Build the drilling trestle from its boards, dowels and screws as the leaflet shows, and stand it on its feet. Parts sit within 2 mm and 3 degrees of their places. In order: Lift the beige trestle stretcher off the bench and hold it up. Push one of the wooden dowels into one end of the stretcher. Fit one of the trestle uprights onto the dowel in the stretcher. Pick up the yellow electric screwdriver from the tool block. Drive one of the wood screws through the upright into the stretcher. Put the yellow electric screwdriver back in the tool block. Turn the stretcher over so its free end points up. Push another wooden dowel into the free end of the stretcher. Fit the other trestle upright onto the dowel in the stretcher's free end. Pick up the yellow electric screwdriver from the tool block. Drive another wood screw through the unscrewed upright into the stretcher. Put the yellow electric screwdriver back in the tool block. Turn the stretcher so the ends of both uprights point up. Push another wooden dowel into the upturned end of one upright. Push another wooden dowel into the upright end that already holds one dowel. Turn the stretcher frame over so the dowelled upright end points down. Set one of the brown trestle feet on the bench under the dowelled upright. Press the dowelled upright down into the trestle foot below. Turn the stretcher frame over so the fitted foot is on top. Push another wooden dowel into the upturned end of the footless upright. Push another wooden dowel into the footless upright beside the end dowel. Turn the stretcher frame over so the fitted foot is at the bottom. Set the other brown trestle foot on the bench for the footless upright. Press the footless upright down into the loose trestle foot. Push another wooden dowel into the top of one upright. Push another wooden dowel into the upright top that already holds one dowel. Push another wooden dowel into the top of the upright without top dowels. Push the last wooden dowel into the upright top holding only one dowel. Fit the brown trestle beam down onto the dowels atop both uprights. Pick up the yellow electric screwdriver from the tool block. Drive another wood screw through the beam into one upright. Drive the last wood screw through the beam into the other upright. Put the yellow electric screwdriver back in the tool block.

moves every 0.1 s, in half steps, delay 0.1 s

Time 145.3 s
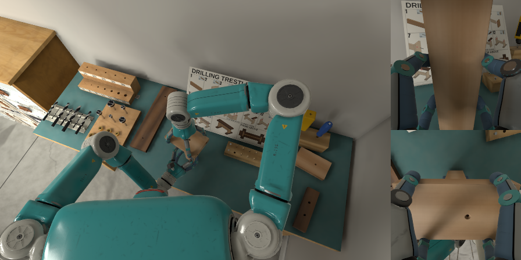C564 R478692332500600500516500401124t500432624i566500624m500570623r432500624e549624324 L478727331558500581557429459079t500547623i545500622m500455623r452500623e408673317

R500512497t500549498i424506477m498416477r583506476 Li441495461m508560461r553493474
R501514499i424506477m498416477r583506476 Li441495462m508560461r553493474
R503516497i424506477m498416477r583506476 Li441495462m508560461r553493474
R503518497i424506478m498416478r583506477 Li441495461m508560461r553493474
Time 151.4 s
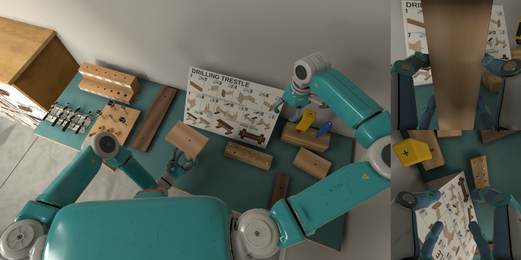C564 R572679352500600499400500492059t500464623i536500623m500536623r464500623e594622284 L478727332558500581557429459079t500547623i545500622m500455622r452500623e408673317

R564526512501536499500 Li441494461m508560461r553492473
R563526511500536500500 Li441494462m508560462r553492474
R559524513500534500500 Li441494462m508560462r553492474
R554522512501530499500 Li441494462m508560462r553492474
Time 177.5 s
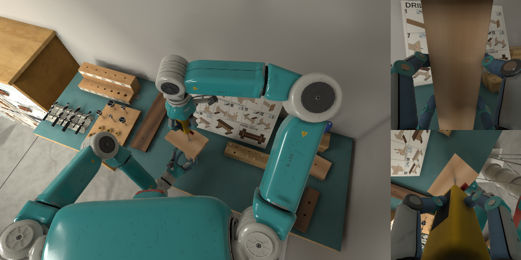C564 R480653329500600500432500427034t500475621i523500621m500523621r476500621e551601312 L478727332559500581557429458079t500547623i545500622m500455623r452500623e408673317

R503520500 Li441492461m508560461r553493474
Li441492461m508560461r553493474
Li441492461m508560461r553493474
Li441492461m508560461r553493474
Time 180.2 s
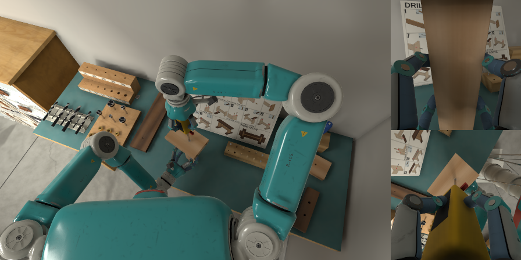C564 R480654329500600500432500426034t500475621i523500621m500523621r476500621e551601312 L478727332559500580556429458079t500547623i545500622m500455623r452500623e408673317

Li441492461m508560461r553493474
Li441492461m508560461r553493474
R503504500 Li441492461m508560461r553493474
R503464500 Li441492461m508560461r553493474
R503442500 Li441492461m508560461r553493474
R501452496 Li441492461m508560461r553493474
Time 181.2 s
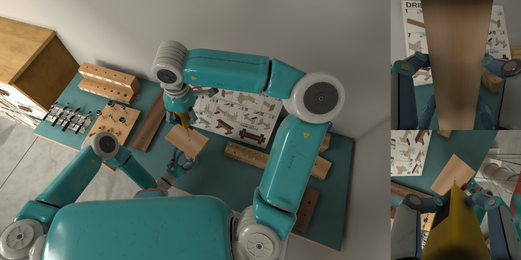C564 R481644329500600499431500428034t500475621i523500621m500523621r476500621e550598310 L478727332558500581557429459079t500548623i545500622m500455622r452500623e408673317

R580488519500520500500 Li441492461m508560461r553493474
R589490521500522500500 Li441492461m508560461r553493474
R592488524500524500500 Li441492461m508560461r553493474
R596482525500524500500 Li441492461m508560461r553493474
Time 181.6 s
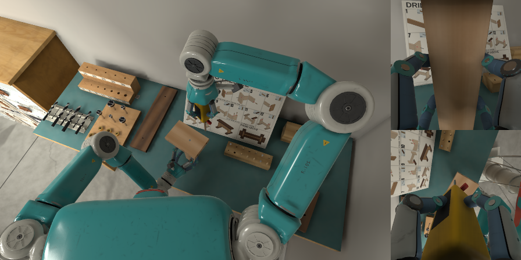C564 R501642335500600499419500441034t500475621i523500621m500523621r476500621e565600304 L478727332558500581557429459079t500548623i545500622m500455622r452500623e408673317

R602480525500526500500 Li441492461m508560461r553493474
R605482525500526500500 Li441492461m508560461r553493474
R605482528501526499500 Li441492461m508560461r553493474
R603484526501526499500e539510466 Li441492461m508560461r553493474
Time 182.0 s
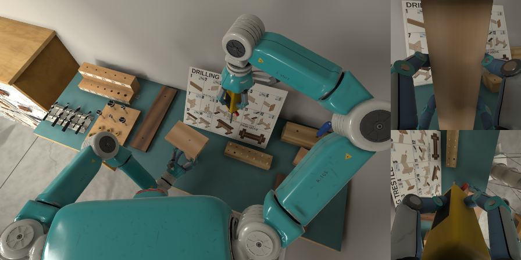C564 R521639340499600499410499456034t500475621i523500621m500523621r476500621e575603298 L478727332558500581557429459079t500547623i545500622m500455622r452500623e408673317

R602490525500528500500e535510467 Li441492461m508560461r553493474
R599502525500528500500e533518473 Li441492461m508560461r553493474
R595520524500526500500e529520477 Li441492461m508560461r553493474
R587540523500526500500 Li441492461m508560461r553493474
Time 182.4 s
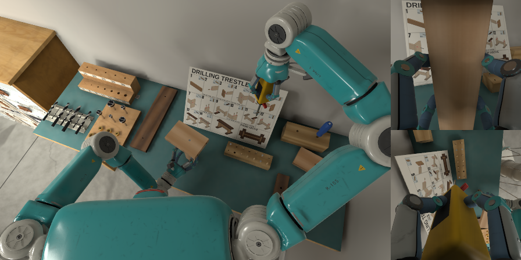C564 R546640347499600499403499478034t500475621i523500621m500523621r476500621e584607289 L478727332558500581557429459079t500548623i545500622m500455622r452500623e408673317

R582554520501526499500 Li441492461m508560461r553493474
R579562520501526499500 Li441492461m508560461r553493474
R577568519499526499500 Li441492461m508560461r553493474
R575570519500526500500 Li441492461m508560461r553493474
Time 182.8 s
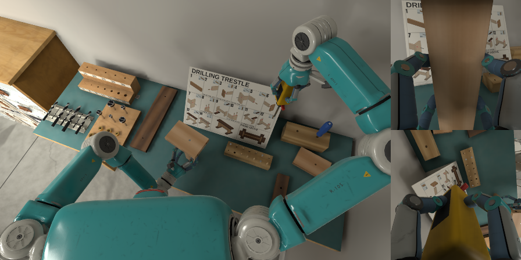C564 R564654352499600499400499498034t500475621i523500621m500523621r476500621e590614286 L478727332558500581557429459079t500547623i545500622m500455622r452500623e408673317

R575568519501526499500 Li441492461m508560461r553493474
R576568518501526499500 Li441492461m508560461r553493474
R574566516500526500500 Li441492461m508560461r553493474
R573564518500526500500 Li441492461m508560461r553493474
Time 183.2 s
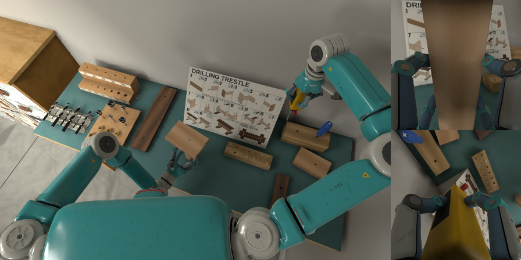C564 R580670356499600499402499518034t500475621i523500621m500523621r476500621e593620285 L478727332558500581557429459079t500547623i545500622m500455622r452500623e408673317

R567560518501524499500 Li441492461m508560461r553493474
R560556514501522499500 Li441492461m508560461r553493474
R552552512500518500500 Li441492461m508560461r553493474
R539546508500514500500 Li441492461m508560461r553493474
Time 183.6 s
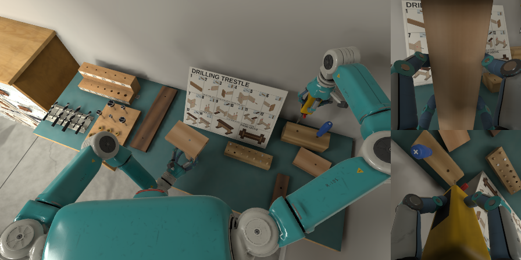C564 R594684360499600499406499534034t500475621i523500621m500523621r476500621e593625288 L478727332558500581557429459079t500547623i545500622m500455622r452500623e408673317

R526536504501510499500 Li441492461m508560461r553493474
R514522502 Li441492461m508560461r553493474
R506510500e497500506 Li441492461m508560461r553493474
R500502497500500500500e497496506 Li441492461m508560461r553493474
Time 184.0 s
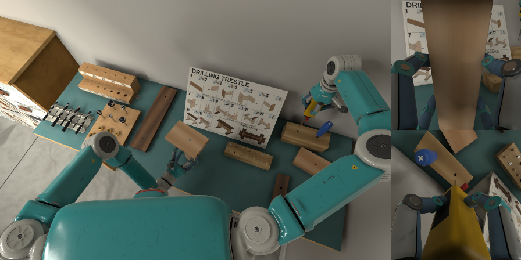C564 R598691361500600500408500538034t500475621i523500621m500523621r476500621e593627289 L478727332558500581557429459079t500547623i545500622m500455622r452500623e408673317

R499496499 Li441492461m508560461r553493474
R499494499 Li441492461m508560461r553493474
Li441492461m508560461r553493474
R500500497 Li441492461m508560461r553493474
R500510494 Li441492461m508560461r553493474
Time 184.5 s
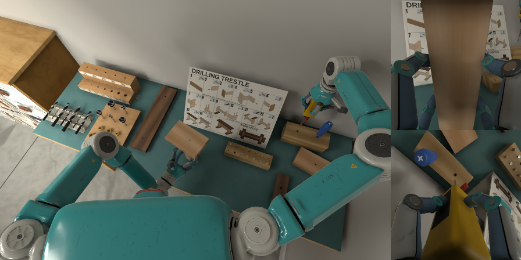C564 R598691361500600500408500538034t500475621i523500621m500523621r476500621e593627290 L478727332558500581557429459079t500547623i545500622m500455622r452500623e408673317

R500520492 Li441492461m508560461r553493474
R501524490 Li441492461m508560461r553493474
R501520493 Li441492461m508560461r553493474
R501508496 Li441492461m508560461r553493474
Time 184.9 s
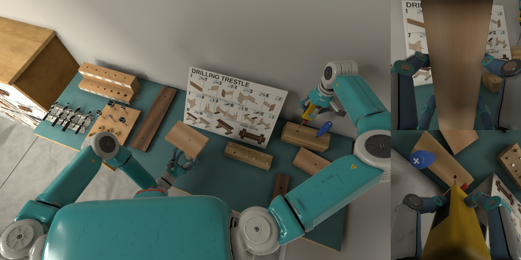C564 R598697360500600500408500538034t500475621i523500621m500523621r476500621e594629289 L478727332558500581557429459079t500547623i545500622m500455622r452500623e408673317

Li441492461m508560461r553493474
Li441492461m508560461r553493474
Li441492461m508560461r553493474
R499496499 Li441492461m508560461r553493474
R499500499 Li441492461m508560461r553493474
R500502497 Li441492461m508560461r553493474
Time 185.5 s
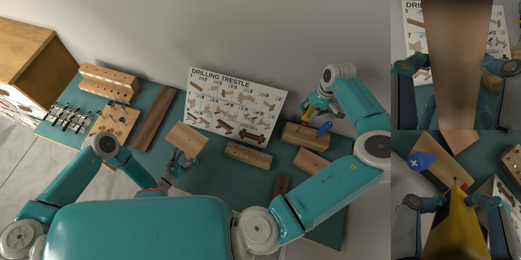C564 R598698360500600500408500538034t500475621i523500621m500523621r476500621e594629289 L478727332558500581557429459079t500548623i545500622m500455622r452500623e408673317

R500502497 Li441492461m508560461r553493474
R500504497 Li441492461m508560461r553493474
R499504499 Li441492461m508560461r553493474
R499504499 Li441492461m508560461r553493474
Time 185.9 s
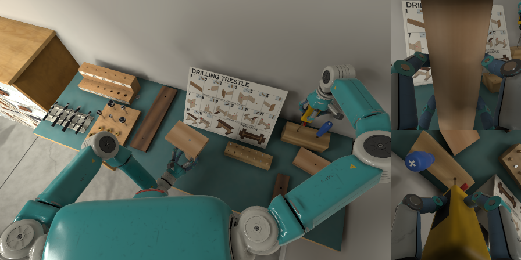C564 R598700360500600500408500538034t500475621i523500621m500523621r476500621e594629289 L478727332558500581557429459079t500548623i545500622m500455622r452500623e408673317

R500504497 Li441492461m508560461r553493474
R500506497 Li441492461m508560461r553493474
R500506497 Li441492461m508560461r553493474
R500504497 Li441492461m508560461r553493474
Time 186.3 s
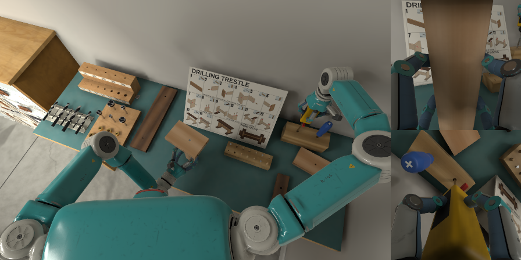C564 R598702360500600500408500538034t500475621i523500621m500523621r476500621e594630290 L478727332558500581557429459079t500547623i545500622m500455622r452500623e408673317

R499504499 Li441492461m508560461r553493474
R499504499 Li441492461m508560461r553493474
Li441492461m508560461r553493474
Li441492461m508560461r553493474
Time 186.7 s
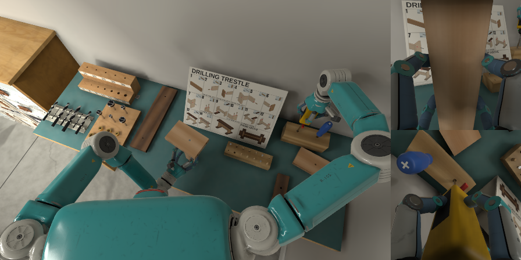C564 R598704360500600499408500538034t500475621i523500621m500523621r476500621e594631290 L478727332558500581557429459079t500548623i545500622m500455622r452500623e408673317

Li441492461m508560461r553493474
Li441492461m508560461r553493474
R500498497 Li441492461m508560461r553493474
R500508497 Li441492461m508560461r553493474
R500520497 Li441492461m508560461r553493474
R499532499 Li441492461m508560461r553493474
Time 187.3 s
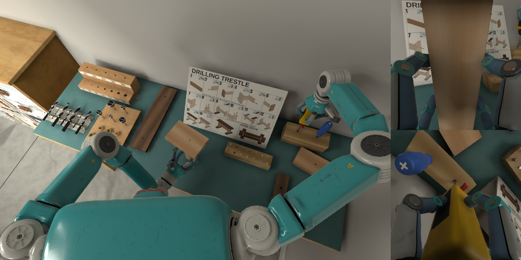C564 R598706360500600500408500538034t500475621i523500621m500523621r476500621e594632290 L478727332558500581557429459079t500547623i545500622m500455622r452500623e408673317

R499536499 Li441492461m508560461r553493474
R499530499 Li441492461m508560461r553493474
R499520499 Li441492461m508560461r553493474
R499510499 Li441492461m508560461r553493474
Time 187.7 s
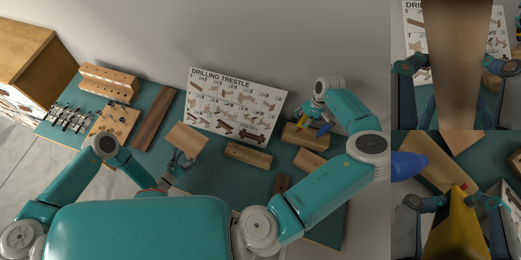C564 R598714360500600499408500538034t500475621i523500621m500523621r476500621e593635292 L478727332558500581557429459079t500547623i545500622m500455622r452500623e408673317

R499504499 Li441492461m508560461r553493474
R499500499 Li441492461m508560461r553493474
Li441492461m508560461r553493474
Li441492461m508560461r553493474
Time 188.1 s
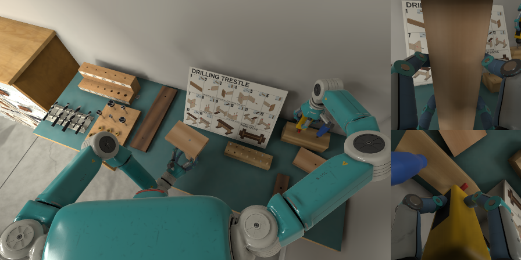C564 R598715360500600499408500538034t500475621i523500621m500523621r476500621e593635292 L478727332558500581557429459079t500547623i545500622m500455622r452500623e408673317

Li441492461m508560461r553493474
R499498499t500524487i466500478m500466478r534500479 Li441492461m508560461r553493474
R499500499t500502499i496500499m500496499r504500499 Li441492461m508560461r553493474
Rt500499500i501500500m500501500r499500500 Li441492461m508560461r553493474
R499496499t500498500i502500500m500502500r498500500 Li441492461m508560461r553493474
Rt500497500i502500500m500503500r498500500 Li441492461m508560461r553493474
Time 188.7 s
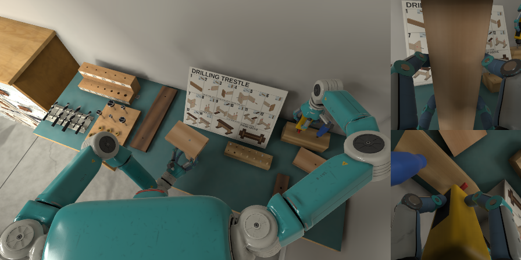C564 R598716360500600500408500538039t500473621i526500622m500525622r473500622e593636292 L478727332558500581557429459079t500547623i545500622m500455622r452500623e408673317

R500494500i502500500m500503500r498500500 Li441492461m508560461r553493474
R500490500t500498500i502500500r498500500 Li441492461m508560461r553493474
R500486497 Li441492461m508560461r553493474
R500478497 Li441492461m508560461r553493474
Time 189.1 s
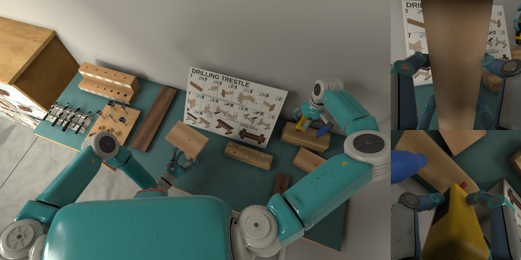C564 R598715360499600500408500538045t500470622i528500622m500528622r471500622e593635292 L478727332558500581557429459079t500548623i545500622m500455622r452500623e408673317

R501464499i503500500m500504500r497500500 Li441492461m508560461r553494474
R501450499t500499501i504500501 Li440492461m508560461r553494474
R500440497t500498502i504500501m500504501r497500501 Li441492461m507560461r553494474
R500440497i503500501m500503501r498500501 Li440492461m508560461r553494474
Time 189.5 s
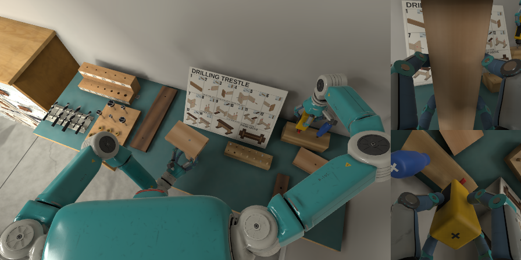C564 R598708360499600500408500538048t500469622i530500622m500530622r469500622e594633291 L478727332558500581557429459079t500547623i545500622m500455622r452500623e408673317

R501446499t500498501r498500501 Li440492461m508560461r553494474
R501456499 Li440492461m507560461r553494474
R501470499i501500500 Li440492461m508560461r553494474
R500482500 Li440492461m508560461r553494474
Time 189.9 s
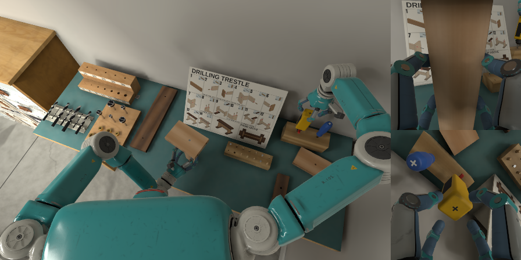C564 R598696360500600500408500538053t500467623i533500623m500533623r467500623e594629288 L478727332558500581557429459079t500547623i545500622m500455622r452500623e408673317

Li440492461m508560461r553494474
Li440492461m508560461r553494474
R500498497 Li440492461m508560461r553494474
Li440492461m508560461r553494474
R496496496t500508500i492500500m500492500r508500500 L499494499i440492461m508560461r553494474
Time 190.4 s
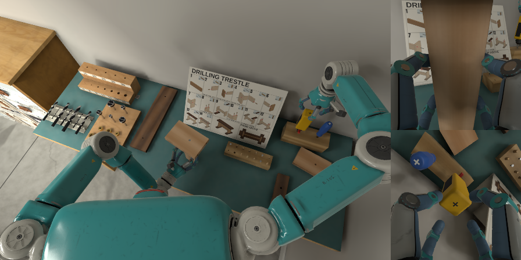C564 R598695360500600500408500538053t500467623i533500623m500533623r467500623e594628288 L478727332558500581557429459079t500547623i545500622m500455622r452500623e408673317

R485494492500496500500t500513500i488500500m500488500r512500500 L499490499i440492461m507560461r553494474e490502502
R470488486500492500500t500513500i488500500m500487500r513500500 L501476499i441492461m507560461r553494474e482500505
R448482477500486500500t500509500i490500500r510500500e505480483 L501458499i441492461m507560461r553494474e476486511
R429478471500480500500t500511495i484500493m500484493r517500493 L501444499497500494500i441492461m507560461r553494474e481474512
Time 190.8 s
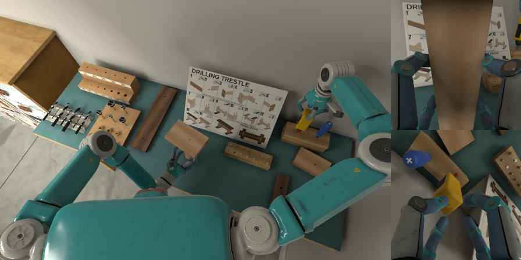C564 R591693357500600499405500532028t500480624i522500623m500522624r478500624e595626286 L478723332558500581557429459079t500548623i545500622m500455622r452500623e405672318

R416476464500478500500t500503500i497500500m500497500r503500500 L501440499491502483500i441492461m507560461r553494474e481470512
R410478462500476500500t500509496i487500494m500487494r513500494 L500452497485502475500i441492461m507560461r553494474
R408482462500474500500t500519488i474500482m500474482r526500482 L500470497482500473500i441492461m507560461r553494474
R412498463499474501500t500501500i498500500m500498500r502500500 L500484497479500473500i441492461m507560461r553494474
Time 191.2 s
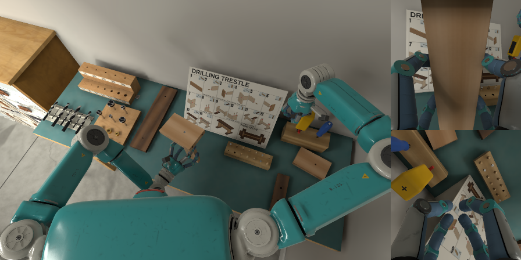C564 R572689350500600500401500515004t500491619i508500618m500508618r493500618e595623282 L479713331559500581545417467079t500548623i545500622m500455622r452500623e400668320

R420520466499474501500t500493504i509500505m500509505r491500505 L500490500480500474500i441492461m507560461r553494474
R428544469501474501500t500491505m500510506r489500506 L501492499477500466500i441492461m507560461r553494474
R435562473501474501500i507500504 L500494497466500451500i441492461m507560461r553494474
R442574474499476501500 L499498499457500440500i441492461m507560461r553494474
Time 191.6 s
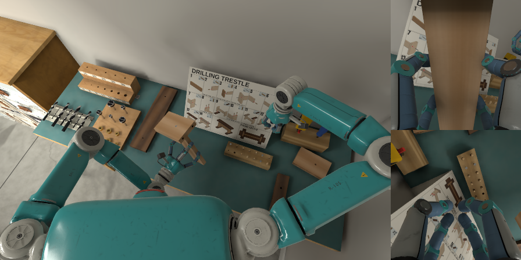C564 R556698343500600500400500495018t500484623i515500622m500516623r485500622e595624285 L479712331559500581519403487079t500547623i545500622m500455622r452500623e394673319

R444580476500476500500 L499498499456500438500i441492461m507560461r553494474e467542486
R444582476500474500500e479522543 L500496497456500438500i440492461m507560461r553494474
R445582474500474500500 L500496497457500437500i440492461m507560461r553494474
R446574476500476500500 L500496497457500437500i440492461m507560461r553494474
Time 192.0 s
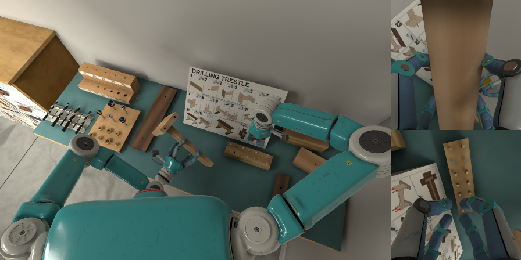C564 R543716338500600499403500476020t500483623i517500623m500517623r484500623e591630295 L479712332559500581471407521079t500547623i545500622m500455622r452500623e386683315

R452568478501478501500 L500498497456500438500i440492461m507560461r553494474
R464554483501484501500 L500496497456500438500i440492461m508560461r553494474e476536476
R475536488500490500500 L500496497456500438500i440492461m508560461r553494474
R485518492500494500500 L500496497456500438500i440492461m508560461r553494474
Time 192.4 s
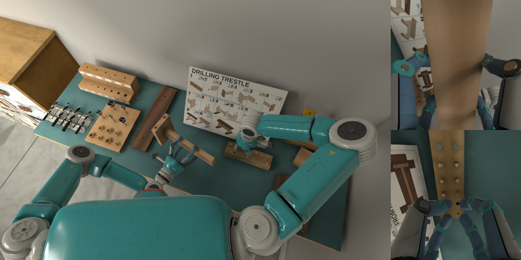C564 R535729335500600500407500464020t500483623i517500623m500517623r484500623e586636302 L479712332559500581433443548079t500547623i545500622m500455622r452500623e381692309

L500498497457500437500i440492461m508560461r553494474
L500496497457500437500i440492461m508560461r553494474e484536467
L500496497456500438500i440492461m508560461r553494474
L500498497456500438500i440492461m508560461r553494474
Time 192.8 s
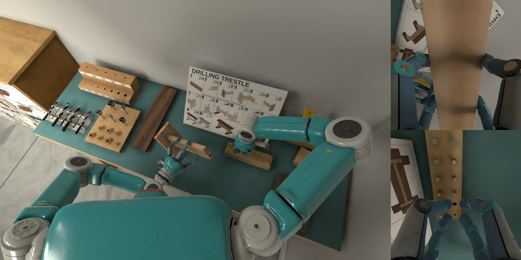C564 R534730335500600500407500463020t500483623i517500623m500517623r484500623e586637303 L479712332559500581419500559079t500547623i545500622m500455622r452500623e377701302

L500498497456500438500i440492461m508560461r553494474e490536464
L500498497461500445500i440492461m507560461r553494474
L500500497473500459500i440492461m507560461r553494474
L500502497480500471500i440492461m507560461r553494474
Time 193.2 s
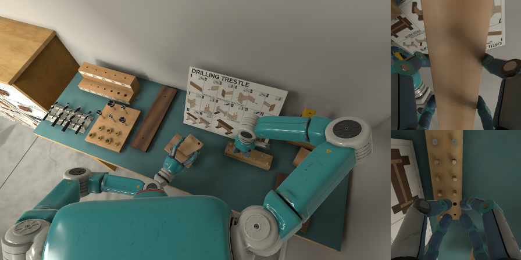C564 R534730335500600500407500463020t500483623i517500623m500517623r484500623e586637303 L479713331559500581427545552079t500547623i545500622m500455622r452500623e375707296

L500504497482500475500i440492461m507560461r553494474e499512486
L500510497482500475500i440492461m507560461r553494474
L501520499483500477500i440492461m507560461r553494474
L500526497489500482500i440492461m507560461r553494474
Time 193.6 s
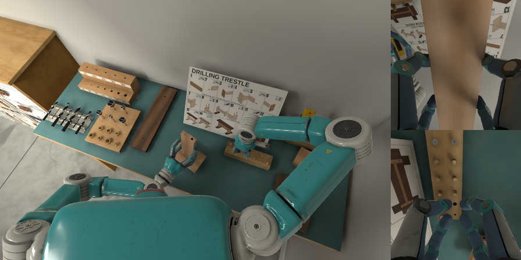C564 R534730335500600500407500463020t500483623i517500623m500517623r484500623e586637303 L479716332559500581440567543079t500547623i545500622m500455622r452500623e375712290

L500524497i440492461m507560461r553494474
L500514497499500499500i440492461m507560461r553494474
L500504497i440492461m507560461r553494474
Li440492461m507560461r553494474
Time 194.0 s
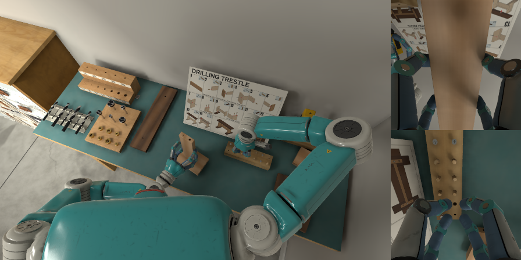C564 R534730335500600500407500463020t500483623i517500623m500517623r484500623e586637303 L478720331559500581443571541079t500547623i545500622m500455622r452500623e375713287

Li440492461m507560461r553494474
Li440492461m507560461r553494474
R500504500 Li440492461m507560461r553494474
R500516500 Li440492461m507560461r553494474
R501530499500498500500 Li440492461m507560461r553494474
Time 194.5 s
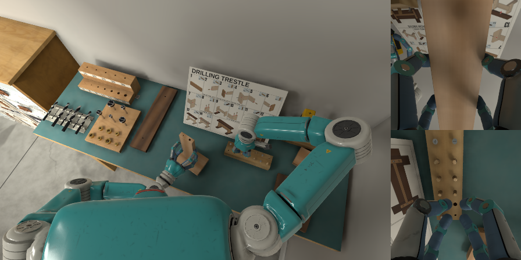C564 R534732335500600500407500463020t500483623i517500623m500517623r484500623e586638303 L478720331559500581442570541079t500547623i545500622m500455622r452500623e375713287

R503544500 Li440492461m507560461r553494474
R501548501 Li440492461m507560461r553494474
R501542499 Li440492461m507560461r553494474
R500530497 Li440492461m507560461r553494474
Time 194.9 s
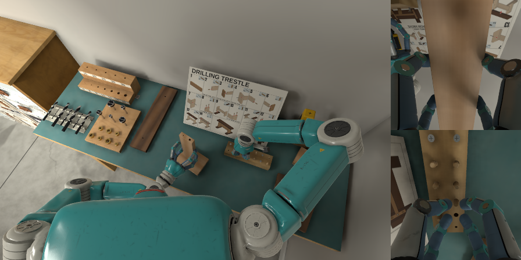C564 R535741335500600499408500462020t500483623i517500623m500517623r484500623e584643305 L478720331559500581442570541079t500547623i545500622m500455622r452500623e375713287

R500520497 Li440492461m507560461r553494474
R500510497 Li440492461m507560461r553494474
Li440492461m507560461r553494474
R500498500 Li440492461m507560461r553494474
